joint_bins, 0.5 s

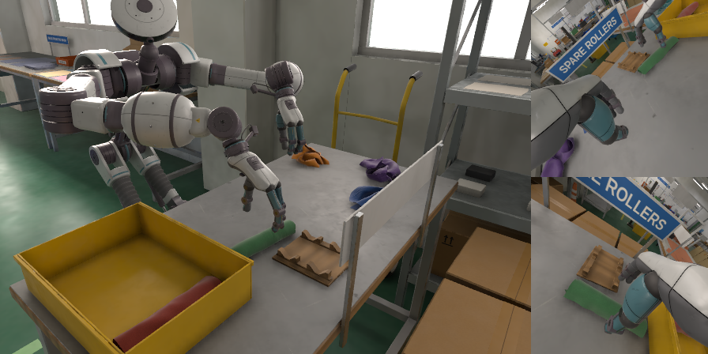R joints 126 42 -96 76 67 -61 49, 965 -280 951, 0 0 -100, 99 -12 0, 100, tips 22 -1 153, 30 117 156, 6 122 155. L joints 110 38 -68 102 63 -76 36, 807 58 1003, 0 0 -100, -91 42 0, 30, tips 21 -33 153, 29 -83 155, 6 -83 155. Torso joints 369. Base. Camera 1516 -961 1465, -56 71 -42, 78 62 1

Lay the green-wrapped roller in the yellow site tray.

125 128 128 128 126 130 129 160 128 136 128 128 119 128 128 119 128 128 128 128 128 128 128 128 65 128 128 128 128 128 128 128 128 128 128 128 128 128
